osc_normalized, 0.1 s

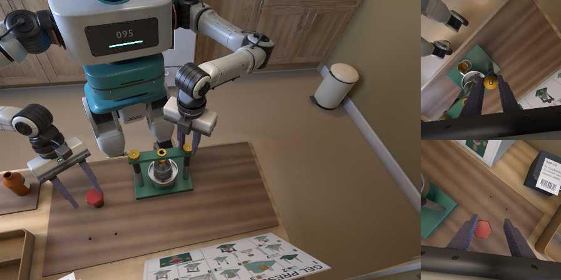R 458 -239 139, 40 12 -91, 31 -95 1, 60. L 470 70 232, 0 1 -100, 74 67 1, 29. Base. Camera 840 -124 860, -48 35 -81, 44 89 12

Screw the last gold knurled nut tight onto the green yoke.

[0.000, 0.000, 0.000, 0.000, 0.000, 0.000, 0.07, 0.000, 0.000, 0.000, 0.000, 0.000, 0.000, 0.79, 0.000, 0.000, 0.000]
